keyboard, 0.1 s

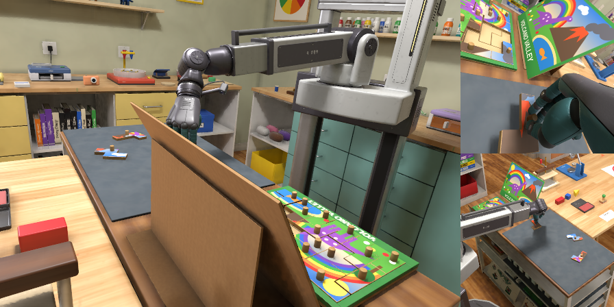R -76 280 756, 1 100 0, -3 0 -100, 4, tips 15 37 122, 24 58 122, 6 54 123, -9 29 73, -17 31 64. Base. Camera 360, 3 34 94, 100 -9 0

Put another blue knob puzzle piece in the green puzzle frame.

> d8 s8 e4 x4
